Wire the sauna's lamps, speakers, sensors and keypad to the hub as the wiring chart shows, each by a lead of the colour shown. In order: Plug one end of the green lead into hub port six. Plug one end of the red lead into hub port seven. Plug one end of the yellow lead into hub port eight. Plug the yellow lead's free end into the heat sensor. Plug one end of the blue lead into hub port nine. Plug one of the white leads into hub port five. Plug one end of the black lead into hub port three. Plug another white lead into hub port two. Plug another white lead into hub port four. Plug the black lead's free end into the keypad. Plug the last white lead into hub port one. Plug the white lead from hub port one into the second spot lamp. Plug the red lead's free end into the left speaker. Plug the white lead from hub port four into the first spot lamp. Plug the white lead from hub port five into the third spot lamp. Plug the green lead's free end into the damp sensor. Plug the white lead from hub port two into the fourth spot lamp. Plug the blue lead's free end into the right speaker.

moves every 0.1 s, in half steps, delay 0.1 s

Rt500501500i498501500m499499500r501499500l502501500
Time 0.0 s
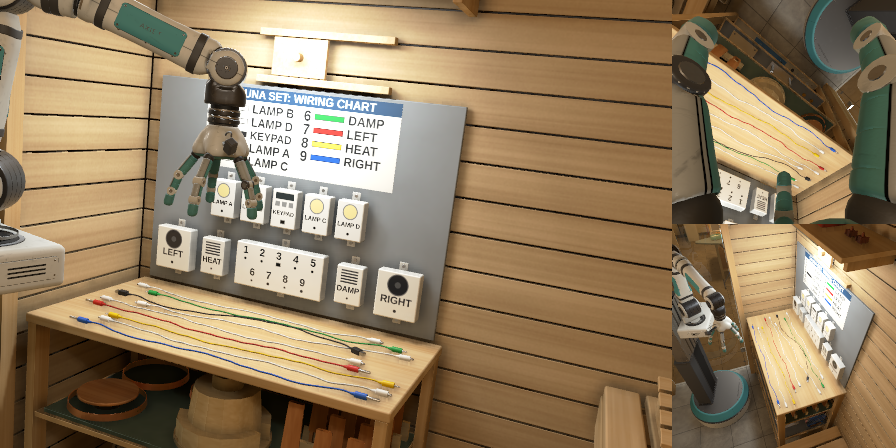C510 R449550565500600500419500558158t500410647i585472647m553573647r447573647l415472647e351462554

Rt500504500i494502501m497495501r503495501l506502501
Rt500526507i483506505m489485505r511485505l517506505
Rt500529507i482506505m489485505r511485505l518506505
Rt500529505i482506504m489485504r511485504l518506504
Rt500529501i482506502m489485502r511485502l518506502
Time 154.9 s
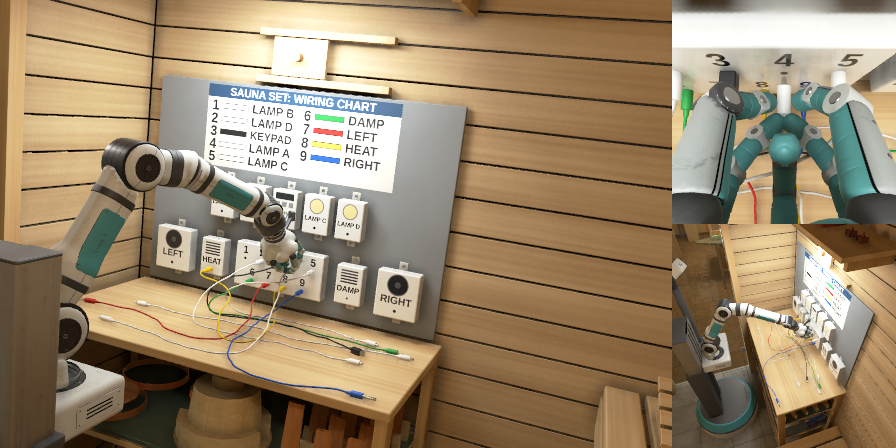C510 R479614706525574562533554422018t500476647i524492647m505503644r513483593l495496645e401540590

R503498503
R503496503
R503496503
hold
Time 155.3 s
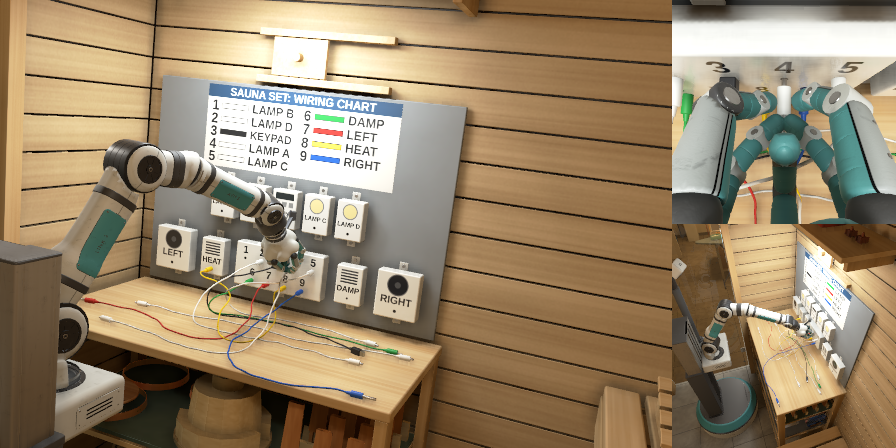C510 R479613706525575562533554422018t500476647i524492647m504505645r513483593l494497645e402540591

hold
R503494503
R502492506504500499500
R501494504515500496500
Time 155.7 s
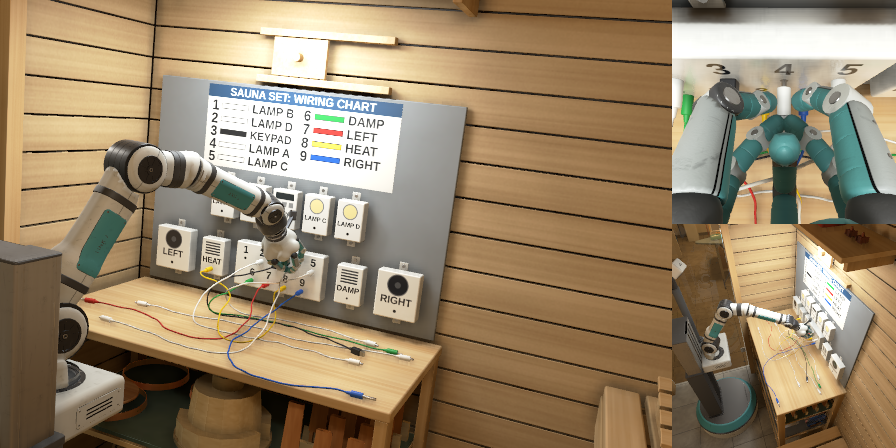C510 R479613707525574562533554422018t500476647i524492647m504506645r513483593l493498645e402540591

R501498502523500491500
R501500502525500489500
R501500502521500490500
R503500503519500492500
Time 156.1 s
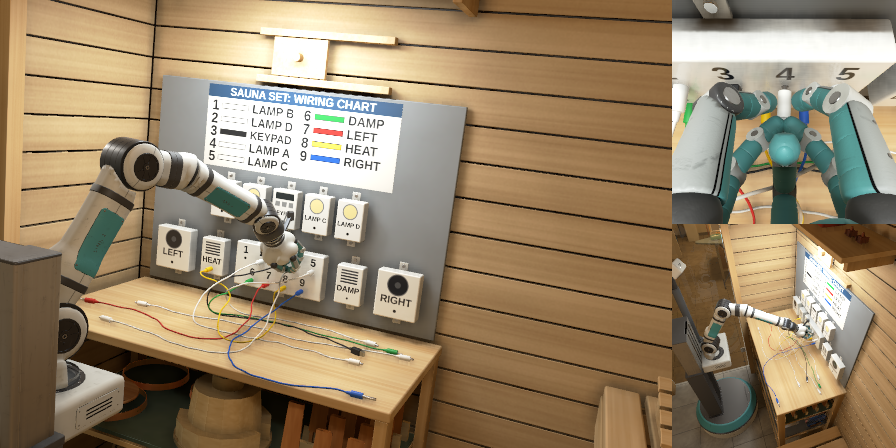C510 R479613707528563572536563431019t500476647i524492647m503507645r513483593l493499645e400538588

R504500505513502494500
R506496508
R506494510
R506496513
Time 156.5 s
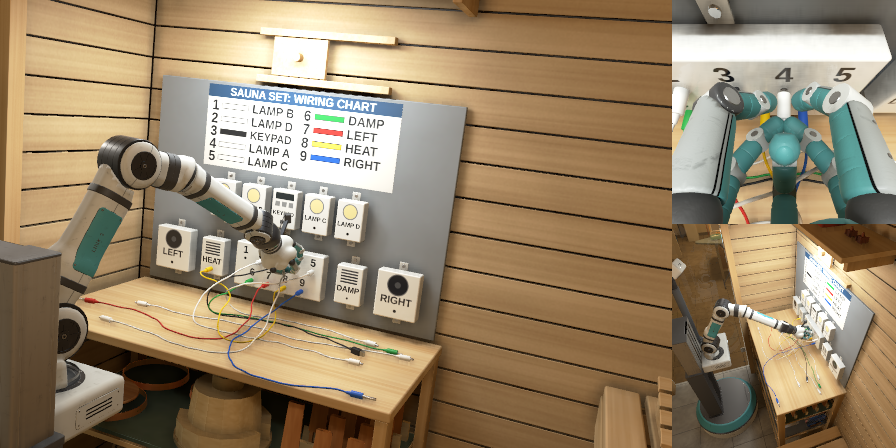C510 R480613707531557576537566435019t500476647i524492647m503508645r513483593l492500645e400538588

R506498516m494488492l512501493
R507498518
R507498518
R507498518
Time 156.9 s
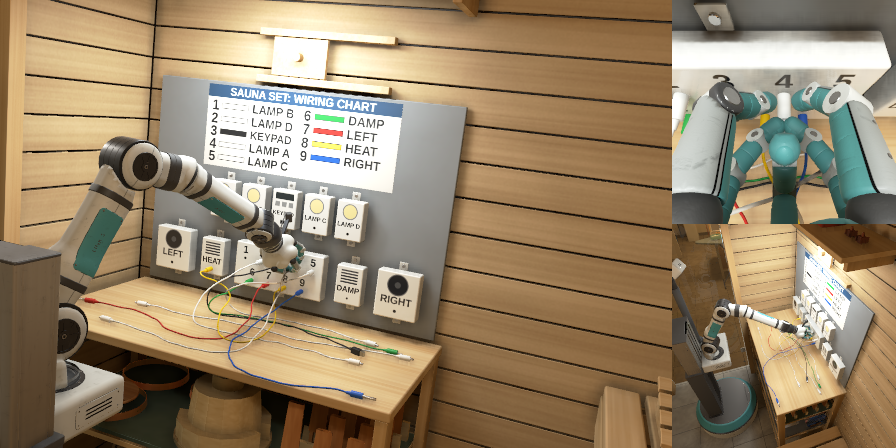C510 R480612708531557576537566435019t500476647i524492647m503508645r513483593l492500645e401539589

R506500513
R504504505
R502506499
R499504496
